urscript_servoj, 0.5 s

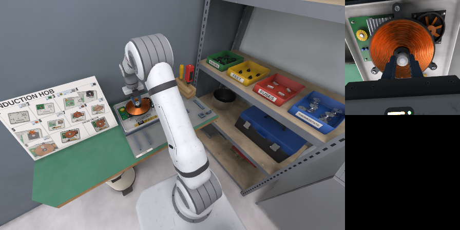R joints -7 36 90 0 55 -1, 640 67 84, -1 0 -100, 13 -99 0, 26. Torso joints 419. Base. Camera -5 118 648, 60 -27 -75, -41 -91 0
servoj([-0.1157, 0.6206, 1.5712, -0.0003, 0.9620, -0.0187])
rq_move(194)
set_torso([0.419])
set_base([0.000, 0.000, 0.0000])

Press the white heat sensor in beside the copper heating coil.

servoj([-0.1160, 0.6248, 1.5753, 0.0022, 0.9519, -0.0200])
rq_move(218)
